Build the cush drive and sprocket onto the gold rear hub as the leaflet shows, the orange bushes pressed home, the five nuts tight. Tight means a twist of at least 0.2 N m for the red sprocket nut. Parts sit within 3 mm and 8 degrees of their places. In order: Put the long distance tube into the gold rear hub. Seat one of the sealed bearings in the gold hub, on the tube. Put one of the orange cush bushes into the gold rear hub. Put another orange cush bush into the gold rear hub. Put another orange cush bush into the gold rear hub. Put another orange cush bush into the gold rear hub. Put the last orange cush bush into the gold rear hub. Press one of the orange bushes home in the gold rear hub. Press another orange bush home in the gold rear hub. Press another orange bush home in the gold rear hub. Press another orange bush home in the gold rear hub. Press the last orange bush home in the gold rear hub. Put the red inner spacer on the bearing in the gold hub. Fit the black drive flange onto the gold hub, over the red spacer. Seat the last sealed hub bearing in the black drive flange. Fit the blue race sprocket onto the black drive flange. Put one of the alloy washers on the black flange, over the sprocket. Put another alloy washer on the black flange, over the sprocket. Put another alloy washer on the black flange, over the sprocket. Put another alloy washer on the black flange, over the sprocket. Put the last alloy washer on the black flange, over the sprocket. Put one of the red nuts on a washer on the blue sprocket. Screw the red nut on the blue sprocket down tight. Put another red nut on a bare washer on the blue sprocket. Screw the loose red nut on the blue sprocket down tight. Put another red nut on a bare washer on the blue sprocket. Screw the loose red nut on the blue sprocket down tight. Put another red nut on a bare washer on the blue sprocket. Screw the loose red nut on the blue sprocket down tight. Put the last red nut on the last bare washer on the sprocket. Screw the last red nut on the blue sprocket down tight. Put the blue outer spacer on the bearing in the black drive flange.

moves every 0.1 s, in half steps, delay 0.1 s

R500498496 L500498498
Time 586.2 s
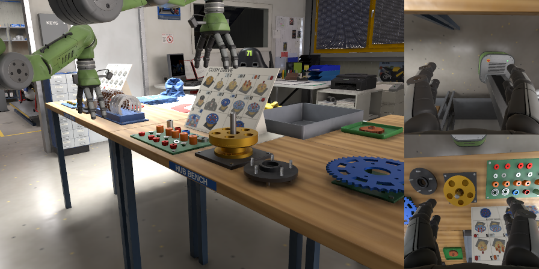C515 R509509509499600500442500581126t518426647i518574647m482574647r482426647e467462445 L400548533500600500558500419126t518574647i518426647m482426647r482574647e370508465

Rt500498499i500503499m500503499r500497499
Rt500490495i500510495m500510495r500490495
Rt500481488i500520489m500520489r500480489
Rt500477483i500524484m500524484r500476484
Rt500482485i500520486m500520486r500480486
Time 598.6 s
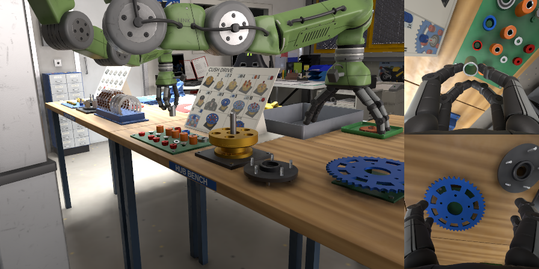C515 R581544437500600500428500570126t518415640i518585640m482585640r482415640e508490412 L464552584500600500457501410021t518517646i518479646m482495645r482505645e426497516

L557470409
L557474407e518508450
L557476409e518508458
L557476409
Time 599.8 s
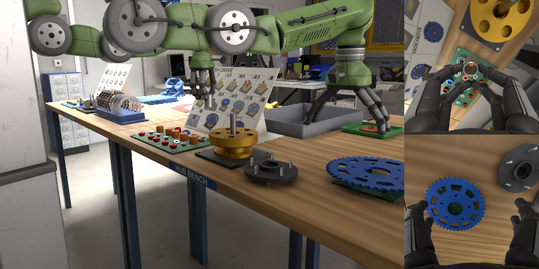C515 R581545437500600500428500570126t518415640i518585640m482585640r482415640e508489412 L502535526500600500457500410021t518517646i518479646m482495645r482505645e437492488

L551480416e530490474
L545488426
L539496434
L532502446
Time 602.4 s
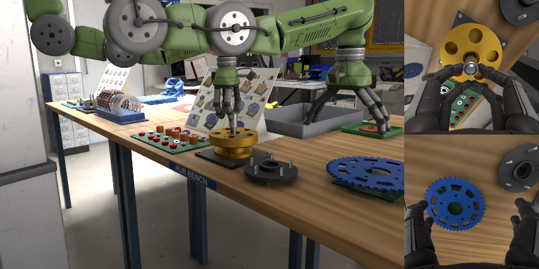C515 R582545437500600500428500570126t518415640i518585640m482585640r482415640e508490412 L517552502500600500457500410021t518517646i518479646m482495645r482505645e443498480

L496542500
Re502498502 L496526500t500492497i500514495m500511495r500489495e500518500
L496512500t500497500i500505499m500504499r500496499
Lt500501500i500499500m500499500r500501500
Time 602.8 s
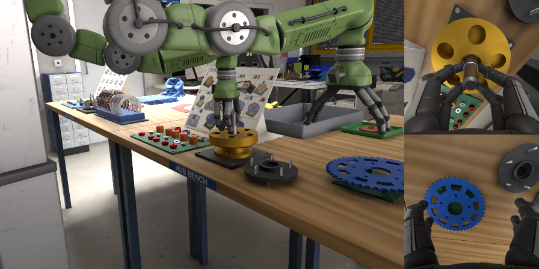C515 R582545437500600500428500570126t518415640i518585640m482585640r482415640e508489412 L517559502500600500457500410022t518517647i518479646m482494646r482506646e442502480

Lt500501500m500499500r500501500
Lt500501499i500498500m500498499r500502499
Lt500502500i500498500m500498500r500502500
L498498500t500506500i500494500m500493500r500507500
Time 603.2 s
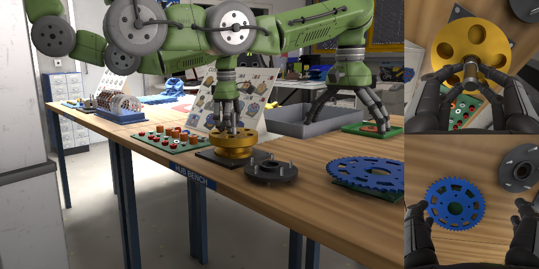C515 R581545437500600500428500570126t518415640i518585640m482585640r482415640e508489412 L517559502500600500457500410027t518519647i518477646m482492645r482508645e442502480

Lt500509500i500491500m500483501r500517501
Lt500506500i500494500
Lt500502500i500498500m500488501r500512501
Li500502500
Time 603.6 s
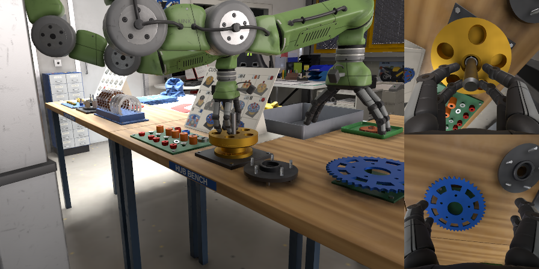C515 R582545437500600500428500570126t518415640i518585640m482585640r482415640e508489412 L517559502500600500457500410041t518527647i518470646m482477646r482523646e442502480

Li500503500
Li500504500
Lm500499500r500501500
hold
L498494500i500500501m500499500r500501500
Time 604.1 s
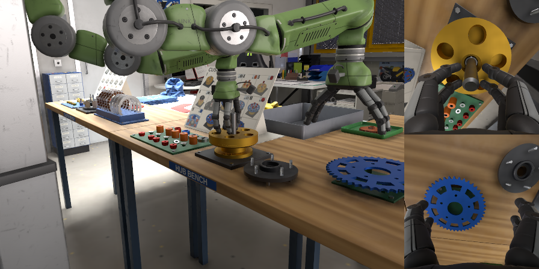C515 R581545437500600500428500570126t518415640i518585640m482585640r482415640e508489412 L517559502500600500457500410036t518526647i518474646m482475647r482525647e442502480

L498478500i500499500
L496456500
L496432500
L494418502500498500500
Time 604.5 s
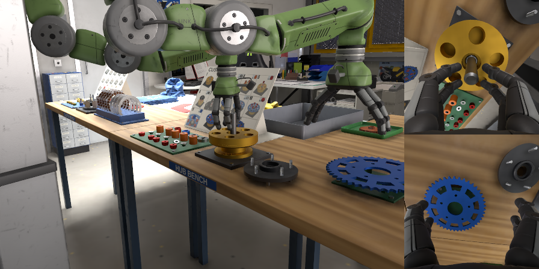C515 R582545437500600500428500570126t518415640i518585640m482585640r482415640e508489412 L517552502501600500457500410037t518526647i518473647m482474647r482526647e443498480

L488432516500486500500
L480456536500474502500
L470484556500460502500
L463504570500450500500
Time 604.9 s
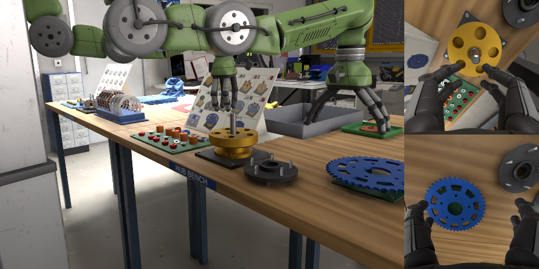C515 R581545437500600500428500570126t518415640i518585640m482585640r482415640e508489412 L514540507500600500469500405037t518526647i518473646m482474647r482526647e442492483

L459516574500444500500
L459520574500444500500
L461524574500444500500
L463534572500446500500
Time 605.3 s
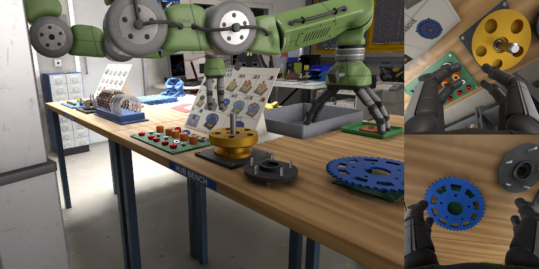C515 R581545437500600500428500570126t518415640i518585640m482585640r482415640e508489412 L506544523500600500510500401037t518526647i518473646m482474647r482526647e438493489

L465550566502450500500
L467566558502456500500
L472574548502466500500
L478572538502472498500
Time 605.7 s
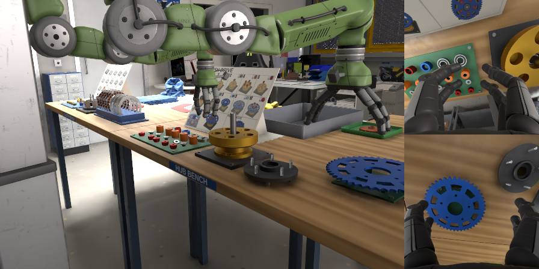C515 R581545437500600500428500570126t518415640i518585640m482585640r482415640e508489412 L500556537500600499545500411037t518526647i518473646m482474647r482526647e436497494

L484554526502480498500
L488536516502488500500
L494516506
hold
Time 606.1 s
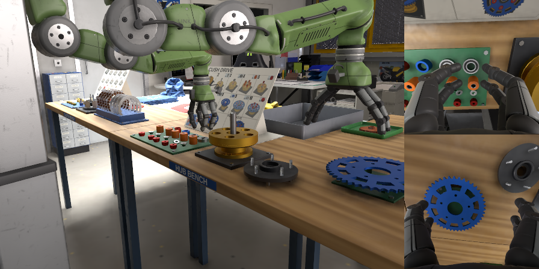C515 R581545437500600500428500570126t518415640i518585640m482585640r482415640e508489412 L497566543500600500556500417037t518526647i518473646m482474647r482526647e436499496

hold
hold
hold
L498512500
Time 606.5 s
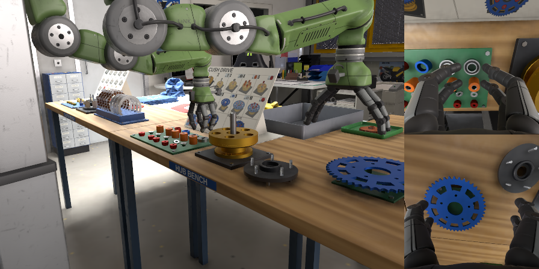C515 R581545437500600500428500570126t518415640i518585640m482585640r482415640e508489412 L497567543500600500556500417037t518526647i518473646m482474647r482526647e436499495

L498524500
L498534500
L498538498
L498532498
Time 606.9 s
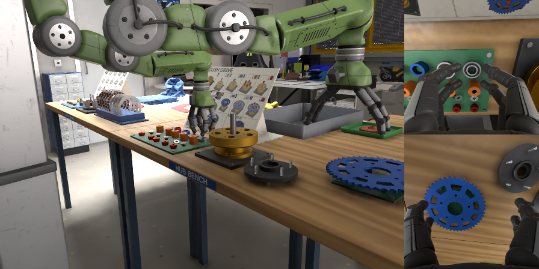C515 R581545437500600500428500570126t518415640i518585640m482585640r482415640e508489412 L497573543500600500556500417037t518526647i518473646m482474647r482526647e436501496

L498522498
hold
L496502500
hold
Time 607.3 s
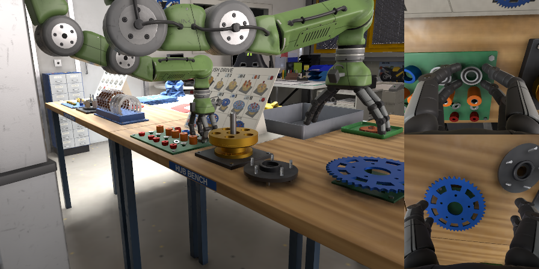C515 R581545437500600500428500570126t518415640i518585640m482585640r482415640e508489412 L497577543500600500556500417037t518526647i518473646m482474647r482526647e436502496

Lt500497500i500503500m500503500r500497500
Lt500495500i500505500m500506500r500494500
Lt500495500
Lt500495500i500505500m500506500r500494500
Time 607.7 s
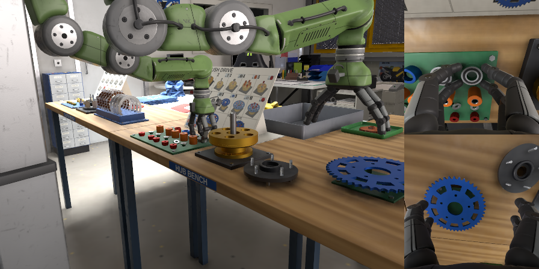C515 R581545437500600500428500570126t518415640i518585640m482585640r482415640e508489412 L497577543500600500556500417031t518523647i518476646m482477647r482523647e436502496

Lt500495500i500505500m500506500r500494500
Lt500499500i500505500m500501500r500494500
Lt500497499i500503499m500505498r500496498
Lt500493497i500509497m500511496r500490496
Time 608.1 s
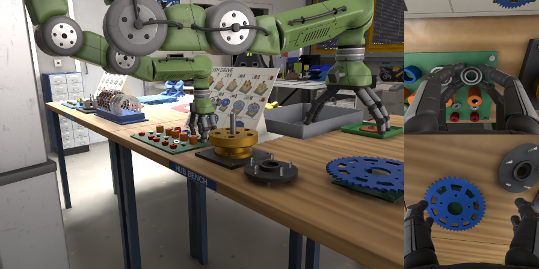C515 R581545437500600500428500570126t518415640i518585640m482585640r482415640e508489412 L497577543500600500556500417025t519521647i518479647m482479648r482519648e436502496

Lt500488495i500515494m500517493r500485493
Lt500488495i500516493m500518493r500483493
Li500516494r500484494
hold
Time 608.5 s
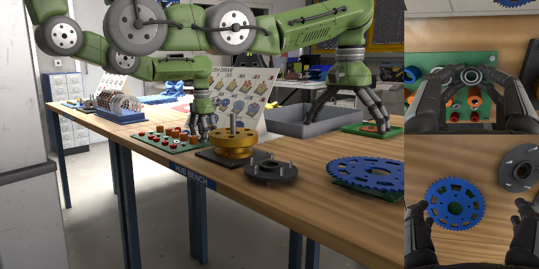C515 R581545437500600500428500570126t518415640i518585640m482585640r482415640e508489412 L497577543500600500556500417021t519518646i518481646m482481646r482518646e436502496

hold
hold
L500478492
L506456484
L518438468
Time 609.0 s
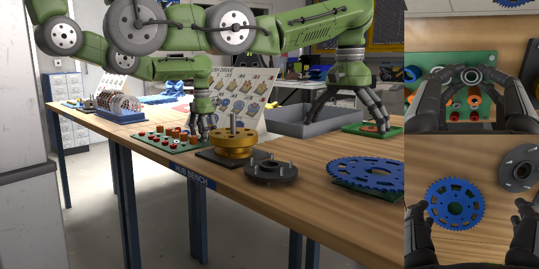C515 R581545437500600500428500570126t518415640i518585640m482585640r482415640e508489412 L498574542500600501556500417021t519518646i518481646m482482646r482518646e436501495

L526424452
L531420438
L535422434
L537426434
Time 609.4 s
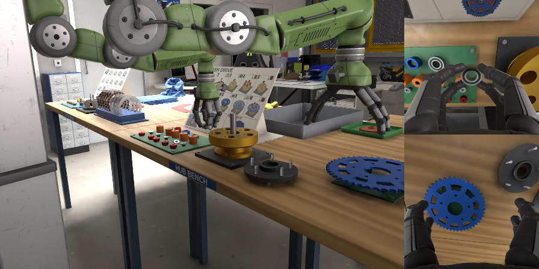C515 R581545437500600500428500570126t518415640i518585640m482585640r482415640e508489412 L504558531500600501556501417021t519518646i518481646m482482646r482518646e437495490

L537426434498498500500
L537428430
L537436428
L535456432
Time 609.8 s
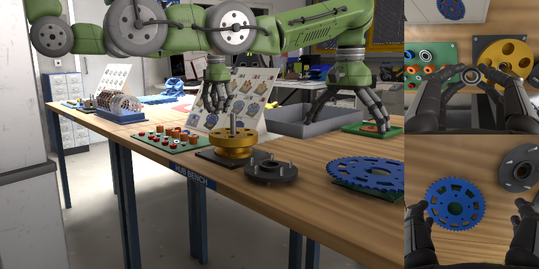C515 R582545437500600500428500570126t518415640i518585640m482585640r482415640e508489412 L512543516500600501557500418021t519518646i518481646m482482646r482518646e442487484

L533474438
L528490448
L522502458
L514508470
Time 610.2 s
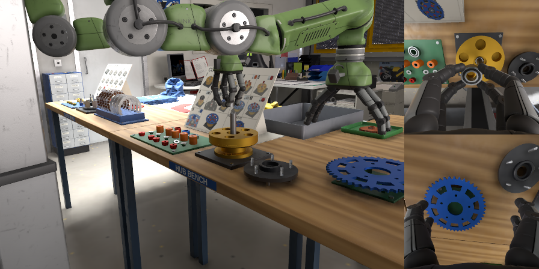C515 R582545437500600500428500570126t518415640i518585640m482585640r482415640e508489412 L519539503500600500557500418021t519518646i518481646m482482646r482518646e446484480

L508506482
L502502490
L498500496
hold
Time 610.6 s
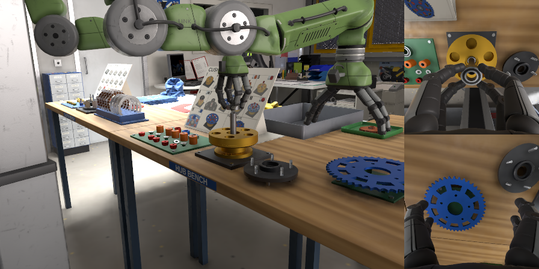C515 R582545437500600500428500570126t518415640i518585640m482585640r482415640e508489412 L522540500500600500557500418021t519518646i518481646m482482646r482518646e447484480

hold
hold
L496510500
L496522500
L496536500
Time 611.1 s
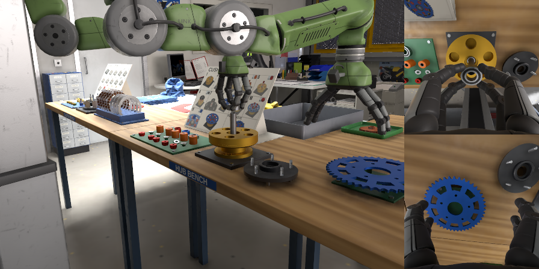C515 R582545437500600500428500570126t518415640i518585640m482585640r482415640e508489412 L521542500500600500557500418021t519518646i518481646m482482646r482518646e447485480

L496546502
L496556500
L496558500
L496546500
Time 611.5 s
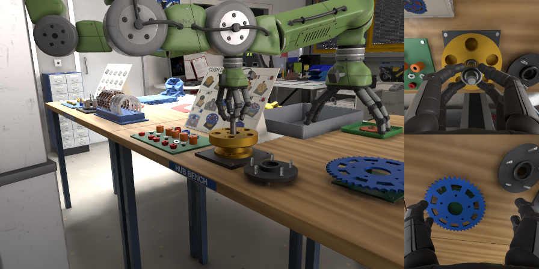C515 R581545437500600500428500570126t518415640i518585640m482585640r482415640e508489412 L521553500500600500557500418021t519518646i518481646m482482646r482518646e446490480

L498528500t499492498i501512496m501512496r501488496
L498512500t500497499i500504499m500504499r500496499
Lt500501500i500499500m500499500r500501500
Li500499500m500499500r500501500
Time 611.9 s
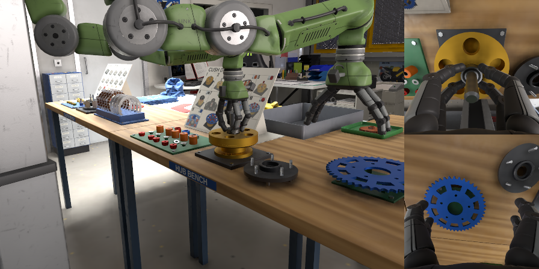C515 R582545437500600500428500570126t518415640i518585640m482585640r482415640e508489412 L521559500500600500557500418023t519519646i518480646m482481646r482519646e446492480

Lt500502500i500498500m500498500r500501500
Lt500502500i500498500m500498500r500502500
Lt500505500i500495500m500495500r500506500
Lt499505500i500495500m500494500r500507500
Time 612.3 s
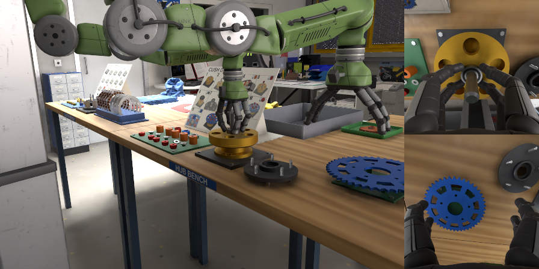C515 R582545437500600500428500570126t518415640i518585640m482585640r482415640e508489412 L521559500500600500557500418028t519521646i518478646m482478647r482521647e446492480

Li500497500r500505500
Lm500498500r500502500
hold
hold
L496478500t500501500i500499500
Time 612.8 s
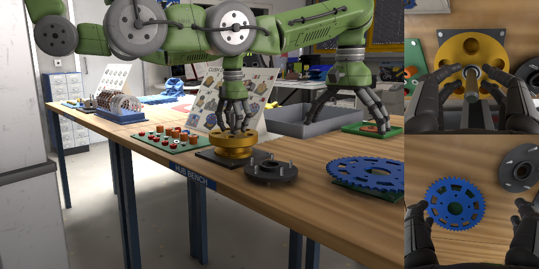C515 R581545437500600500428500570126t518415640i518585640m482585640r482415640e508489412 L521559500500600500557500418036t518526646i518474646m482473647r482527647e446492480

L496454500
L496428500
L492416504500502500500
L476428522500510500500
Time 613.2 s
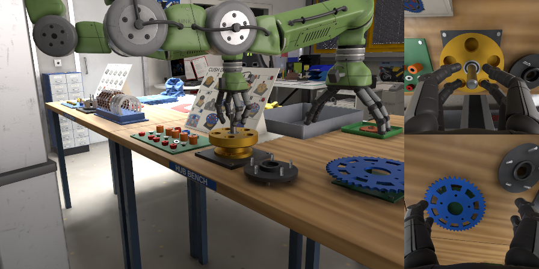C515 R582545437500600500428500570126t518415640i518585640m482585640r482415640e508489412 L521547500501600500556500417038t518527646i518473646m482473647r482527647e446486480

L460450542500516502500e482490516
L445478560500522502500e472506520
L433496575500528500500e462516522
Re502498502 L427504579500530500500e462520524
